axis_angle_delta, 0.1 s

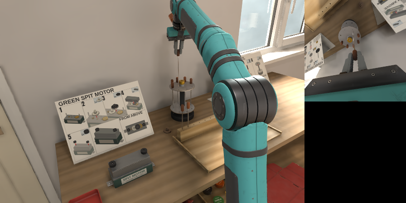R 780 -146 408, 31 -6 -95, 20 98 1, 14. Base. Camera -115 295 651, 85 -27 -46, -34 -94 -8

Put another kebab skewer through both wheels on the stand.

position: -0.1 0.0 -0.5; gripper: 0.0
base: 0.0 0.0 0.0
